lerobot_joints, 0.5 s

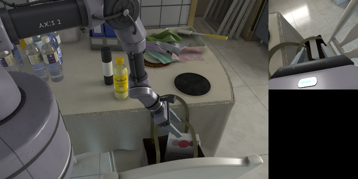R joints 22 81 91 -148 38 -18, 512 -295 759, 34 -52 -78, -84 -54 0, 65. Torso joints 255. Camera -29 -483 1450, 59 46 -66, 61 -79 0
{"j1.pos": 21.9, "j2.pos": 81.5, "j3.pos": 90.8, "j4.pos": -148.1, "j5.pos": 37.8, "j6.pos": -17.7, "grip.pos": 59, "t1.pos": 255.2}

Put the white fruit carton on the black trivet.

{"j1.pos": 23.6, "j2.pos": 95.9, "j3.pos": 71.1, "j4.pos": -142.3, "j5.pos": 33.2, "j6.pos": -23.7, "grip.pos": 59, "t1.pos": 255.2}
